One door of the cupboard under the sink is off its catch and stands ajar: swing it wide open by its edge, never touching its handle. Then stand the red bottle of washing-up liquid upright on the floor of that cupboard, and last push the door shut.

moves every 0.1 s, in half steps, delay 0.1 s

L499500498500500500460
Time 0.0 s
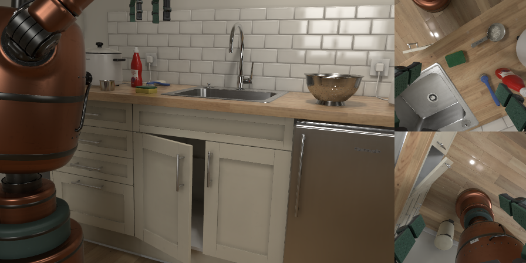C513 R464477606500600500536500407138e457429521 L425470709500600500464500593138e347434677

R499500498 L500508500496498498460
R500498496 L499520503491494494460
R498498494 L502538506484490486460
R500498493 L502556511477486479460
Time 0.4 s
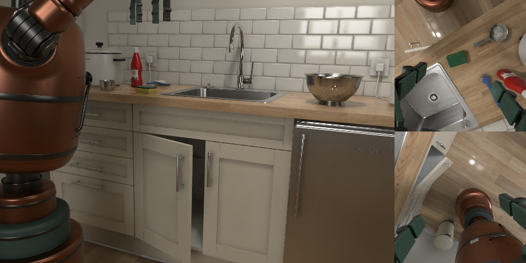C513 R464477606500600500536500407138e457429521 L425472709503600496462505592115e345436679

R497498492 L504568510472482475460
R499498491 L505576511470480472460
R498496489 L507580507469480470460
R500496488 L508582505470480467460
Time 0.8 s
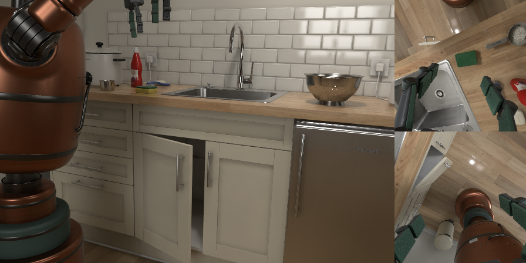C513 R464477605500600500536500407138e457429519 L426485711520596481454526585078e335447688

R499496487 L511582502468482466460
R499498487 L512584500468482466460
R500498486 L517584496468484466460
R499496484500498500500 L518584491470484464460
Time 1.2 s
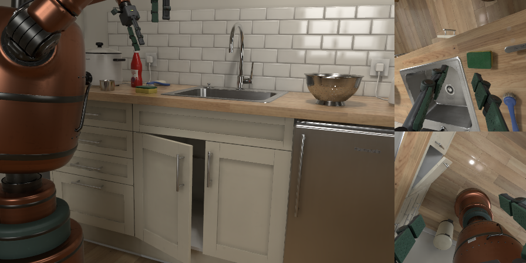C513 R464477603500600500536500407138e458428517 L428500711541585467453550573042e323466697

R499496484 L522584486470484464460
R498496482 L525584479470484464467e442626513
R498496482 L533586470468486466500e450610503
R499496479 L538586459468486466500e457606499
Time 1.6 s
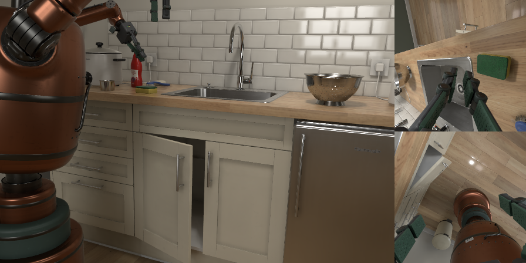C513 R464476600500600500537500407138e458428514 L433514708560568458460571557006e313488700

R498494478 L547584444467488467500e467596497
R497494476e500498488 L555580427464488470500e481590496
R498494475e499494477 L564572411464492478500e500572500
R500496474500498500500 L570560398464494485500e515558505
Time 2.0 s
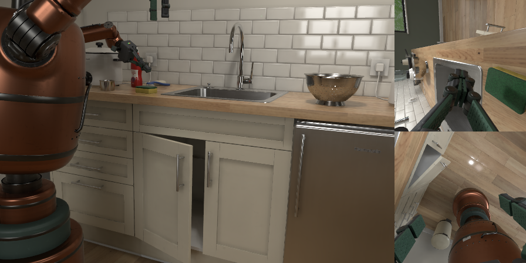C513 R463475596500600500537500407138e458428511 L442529697573547450470587538000e309503699

R500494474 L574542389467496493500e535536511
R498496475 L572532383468498499500e547520515
R498496478 L575524383473500506500
R499494479 L576522385478502510500
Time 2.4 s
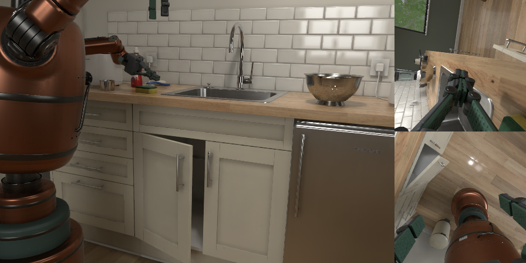C513 R463475592500600500538500407138e458427507 L454535678575535443472594520000e317508702

R498494478 L574524386483504514500
R498494475 L574530386489504516500
R497494473500498500500 L573540392500506522500
R499494472 L574548396509506525500
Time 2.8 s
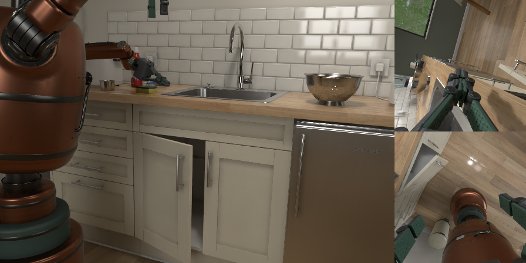C513 R463474588500600500538500407138e458427503 L468540658570536438464592513000e332510705

R497494473 L568554409520508528500
R497494473 L560560423528508529500
R499494477 L552560443536508530500
R498494478 L542560459540506529500
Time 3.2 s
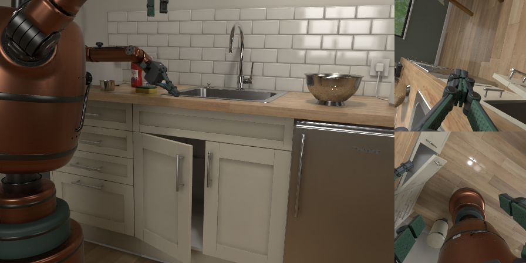C513 R463473584500600500538500408138e458427499 L478550643558555440451583528000e353510706

R499496479 L535556473543504527500
R498496482498498501500 L529554482545504526500
R498496485 L523550488544502524500
R498496485 L521548492545502521500
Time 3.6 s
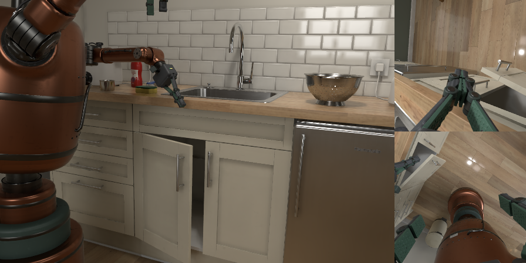C513 R463472581500600500539500408138e458427496 L484560639546576455440564548000e371511704

R498496485 L517548496545500521500
R498496485 L515546498545500521500
R499496487 L514546500545498521500
R499498487e495496484 L513546501545498521500
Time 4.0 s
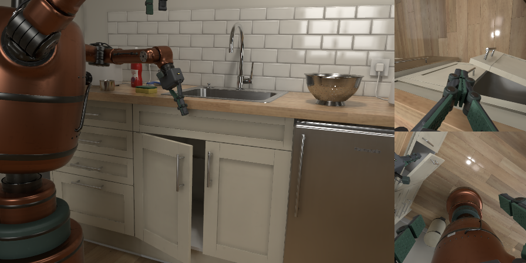C513 R462471578500600500539500408138e458427494 L487568638536591477434542562000e386511698

R499496487 L512548504546498520500
R498496485 L512548504545496519500
R499496484 L513552506545494519500
R499498484 L513554506545492519500e587504440
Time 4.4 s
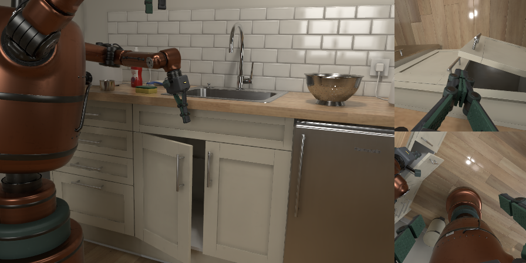C513 R462471576500600500539500408138e457426492 L489577639525597502429517568000e400512690

R499496484500498500500 L514558507545492519500
R498496482 L514558510545490519500
R498494478 L514564515542488518500
R497494476 L515570516542488518500
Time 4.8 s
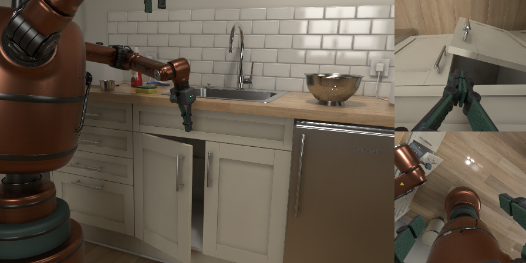C513 R462470573500600500540500408138e457427489 L492587641513595529425490565000e415514678

R498494475 L515576519541488516500
R497494473 L515578524537490514500
R497494473 L513574527530490509500e538536433
R498494475500498500500 L509570530521492508500
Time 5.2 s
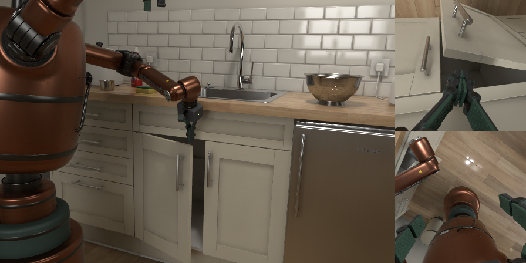C513 R462469568500600500540500408138e457427485 L495600645501587550422469555000e425521664

R496494479 L508560528512496504500
R498496482 L506550525507498503500
R499498487 L503534519
R498498494
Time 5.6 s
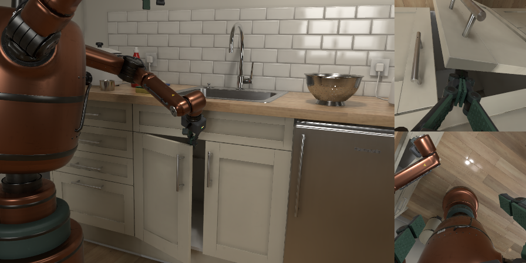C513 R462469565500600500541500409138e457428482 L496609649497583555422464551000e426525659

hold
hold
hold
L499500498
L496500493499506498500
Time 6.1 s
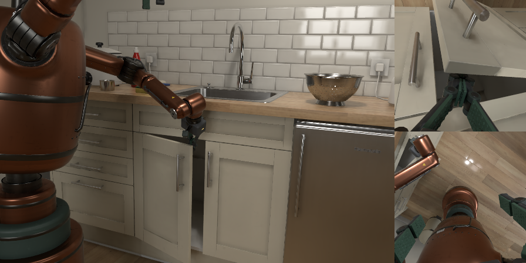C513 R461469565500600500541500409138e457428482 L496610650498584555422464551000e426526659

L490500488499514498500
L484498482498520497500
L479498478498524497500
L476498473495530496500
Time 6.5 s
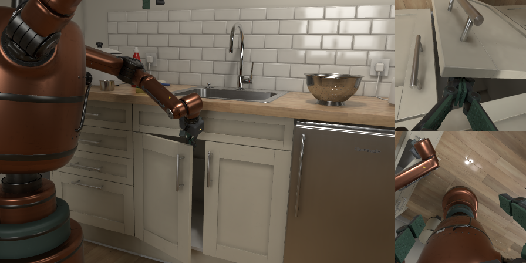C513 R461469565500600500541500409138e457428482 L494610647503584554426466558000e424525663

L471500469493534497500e474488541
L464502466493538497500e471486544
L461500465493540497500
L458500465493542500500
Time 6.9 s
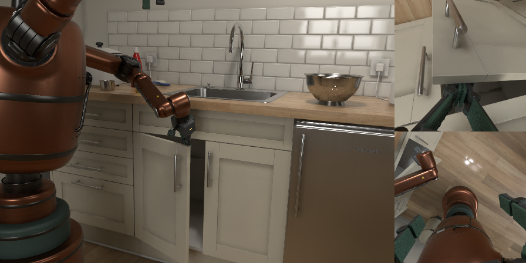C513 R461469565500600500541500409138e457428482 L489610642516585550438469573000e419523671

L460500467491542501500
L458500465491540501500
L457500466491540501500
L454500465489540502500
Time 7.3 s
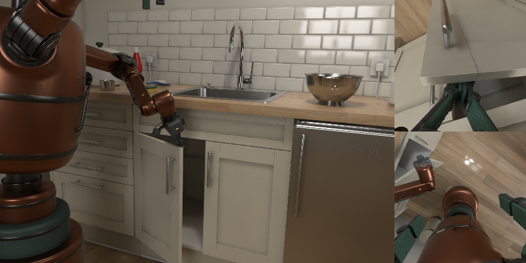C513 R461469565500600500541500409138e457428482 L482610636528587540458473587000e413522678

L455500467489542502500e463484538
L452500469489542502500e461480539
L452500469488542503500
L450498470489540505500
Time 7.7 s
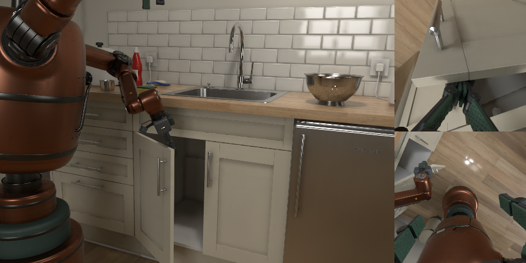C513 R461469565500600500541500409138e457428482 L474610631535590527482478596000e406519685

L448500471488540508500
L447500472488540508500
L448500474488540508500
L446500475488540508500
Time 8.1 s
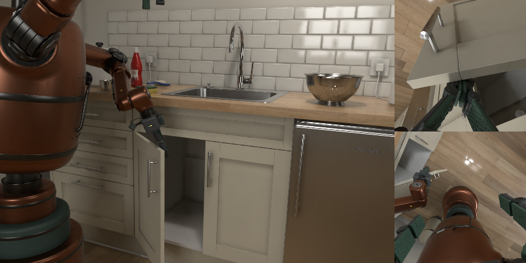C513 R461469565500600500541500409138e457428482 L465610626537592512506485599000e399516691

L445500478489540509500e467470526
L444500479489540512500
L442498480490538514500
L442498483490538514500
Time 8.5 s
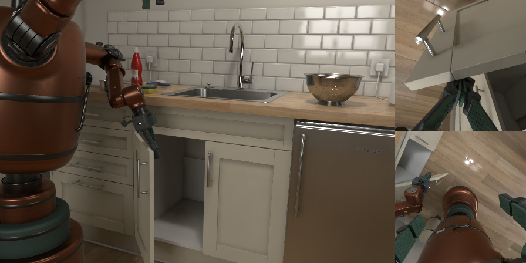C513 R461469565500600500541500409138e457428482 L456610622533595498530492595000e393511695

L440498484491538515500
L439500487491538515500
L439498487492538517500
L439500489493538519500e499452506
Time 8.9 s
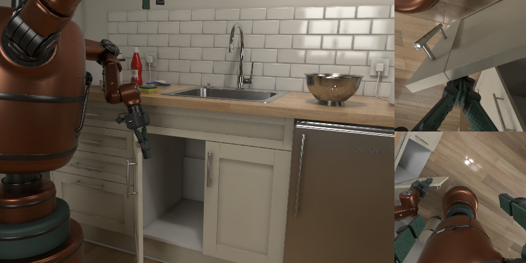C513 R461469565500600500541500409138e457428482 L446610619523596486551500586000e390506697

L438500492493538519500
L437500495494538520500
L436500496495536522500
L440498498498536523500
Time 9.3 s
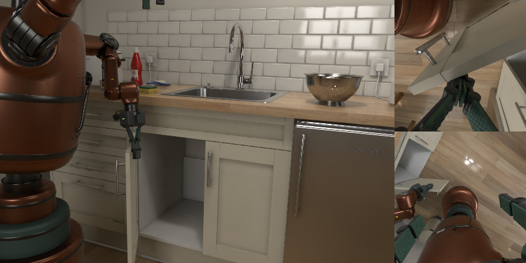C513 R461469565500600500541500409138e457428482 L435610618508597479568510572000e390498697

L441498500498536523500
L442498502499536524500
L443500503500534526500
L444500505503534527500
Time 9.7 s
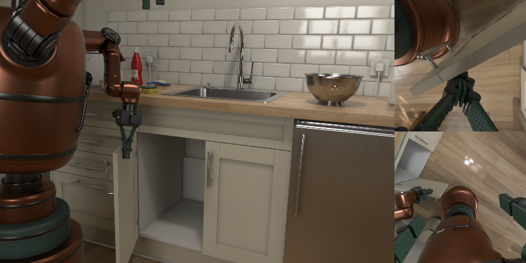C513 R461469565500600500541500409138e457428482 L425610618491597478580521556000e394493695

L443500508506534527500
L443500511506534527500e545484471
L443498511506532527500
L444500512508530528500
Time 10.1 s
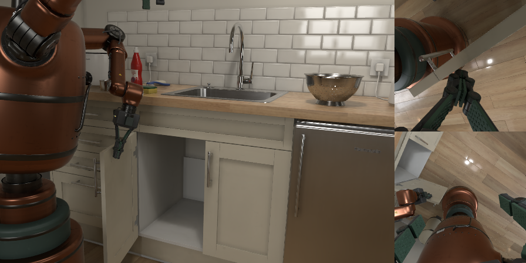C513 R461469565500600500541500409138e457428482 L415610619472594484586533540000e402490691

L446500513510528527500
L454500513511524524500
L461500513508520521500
L469500511508516516500
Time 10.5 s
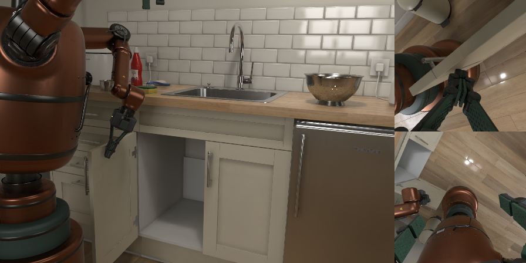C513 R461469565500600500541500409138e457428482 L406610621456590494585544528000e408491686

L475500509507514515500
L478500507508512512500
L483500506505510508500
L487500506
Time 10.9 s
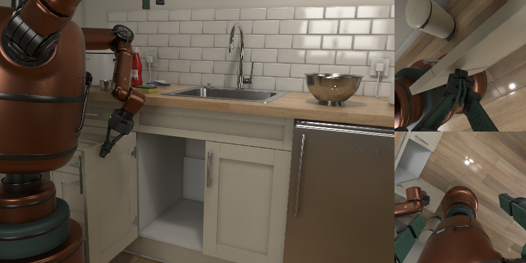C513 R461469565500600500541500409138e457428482 L402610623448586502583550523000e412492683

L492498503502502503500
hold
hold
L502500499
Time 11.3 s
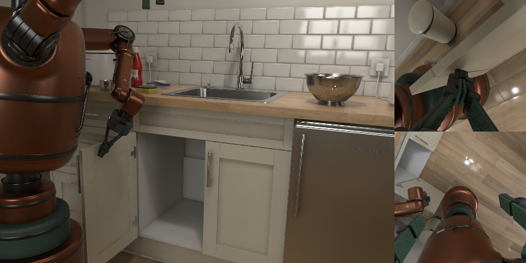C513 R461469565500600500541500409138e457428482 L400610623447584504583551523000e413492682

L502498499
L510480496
L518456491
L526424488e496440498
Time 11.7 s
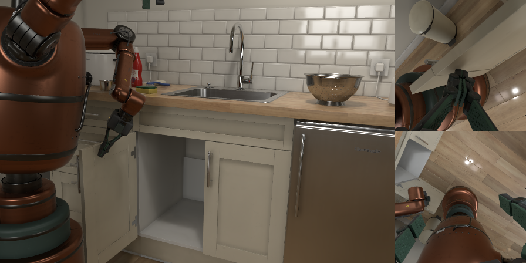C513 R461469565500600500541500409138e457428482 L401608623447584504583551523000e413491682

L525400491502500499500e491424496
L526384512511500498500e485404495
Re496498498 L529380534521498496540e478400495
L532384561532498494540e476400489
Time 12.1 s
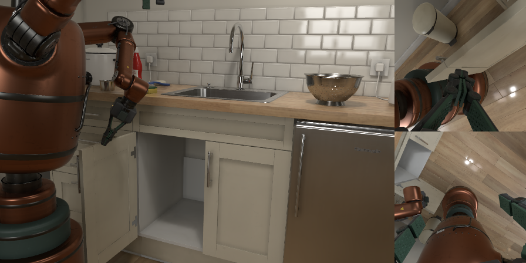C513 R461469565500600500541500409138e457428482 L406591623448585506584549524000e410476681

L533390578541498493540
L532400591545500493540
L533406595548500493540
L536410601548502493540
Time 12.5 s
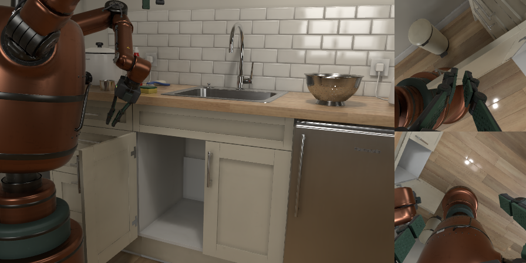C513 R461469565500600500541500409138e456427482 L411573636452584525586538535023e405461680

L535412603548502493540
L536414608543502494540e475446487
L537416609541502493540
L537420614533500493540
